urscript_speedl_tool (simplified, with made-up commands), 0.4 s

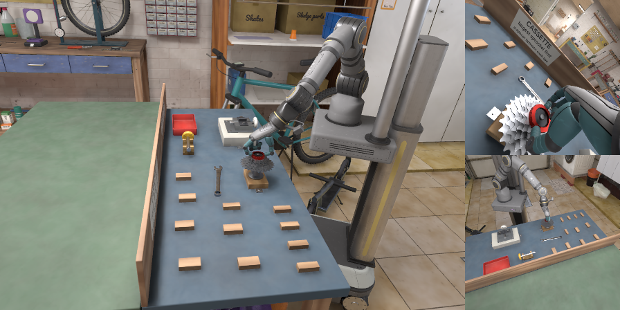R 109 484 872, 0 100 0, -100 0 -5, 22, tips 14 16 91, 13 64 92, 5 37 57. Base. Camera 1377, 3 48 87, 100 -6 0

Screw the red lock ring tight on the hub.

speedl(in_tool([-0.006, 0.002, 0.001, 0.00, 0.00, 0.00]), a=5)
rq_move(233)
set_thumb([0.001, 0.002, -0.003])
set_index([0.000, 0.000, 0.000])
set_middle([0.000, 0.003, -0.007])
set_base([0.000, 0.000, 0.000])
